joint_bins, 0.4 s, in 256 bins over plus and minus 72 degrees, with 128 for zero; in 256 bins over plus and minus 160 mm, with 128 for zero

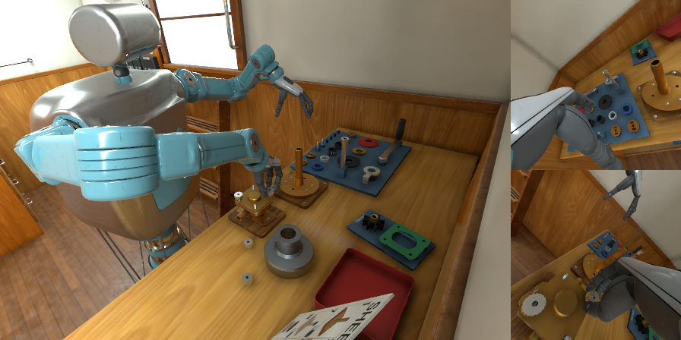R joints 113 22 -115 109 -96 32 -159, 436 26 942, 0 -1 -100, 33 95 -1, 17, tips 15 29 124, 26 59 126, 6 64 125. L joints 35 66 -1 130 64 -95 36, 441 357 1041, 0 0 -100, -100 0 0, 96, tips 15 12 123, 21 -106 124, 4 -106 125. Torso joints 279. Base. Camera 630 -548 1397, -31 78 -54, 95 31 -9

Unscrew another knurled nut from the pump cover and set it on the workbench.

128 128 128 128 128 128 128 80 128 122 128 128 137 128 128 134 128 128 128 128 128 128 128 128 255 128 128 128 128 128 128 128 128 128 128 128 128 128
